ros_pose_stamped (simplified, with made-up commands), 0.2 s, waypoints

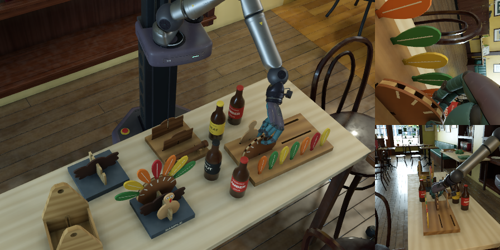R 631 185 111, 11 -60 -79, 98 18 0, 17, tips 15 31 125, 24 64 125, 7 63 125, -10 40 66, -21 39 59. Base. Camera 1608 -523 1401, -63 26 -73, 33 94 5
pose: {position: {x: 0.6313, y: 0.1852, z: 0.1110}, orientation: {x: 0.604, y: 0.728, z: -0.209, w: 0.249}}
gripper: {position: 0.0171}
thumb: {thumb_x: 0.0151, thumb_y: 0.0312, thumb_z: 0.1246}
index: {index_x: 0.0239, index_y: 0.0638, index_z: 0.1253}
middle: {middle_x: 0.0068, middle_y: 0.0627, middle_z: 0.1253}
ring: {ring_x: -0.0098, ring_y: 0.0402, ring_z: 0.0662}
little: {little_x: -0.0211, little_y: 0.0393, little_z: 0.0593}
base: {forward: 0.0000, left: 0.0000, turn_left: 0.000}

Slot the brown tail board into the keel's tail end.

pose: {position: {x: 0.6316, y: 0.1848, z: 0.0981}, orientation: {x: 0.604, y: 0.728, z: -0.208, w: 0.249}}
gripper: {position: 0.0081}
thumb: {thumb_x: 0.0151, thumb_y: 0.0362, thumb_z: 0.1246}
index: {index_x: 0.0239, index_y: 0.0588, index_z: 0.1253}
middle: {middle_x: 0.0068, middle_y: 0.0577, middle_z: 0.1252}
ring: {ring_x: -0.0099, ring_y: 0.0402, ring_z: 0.0657}
little: {little_x: -0.0216, little_y: 0.0394, little_z: 0.0594}
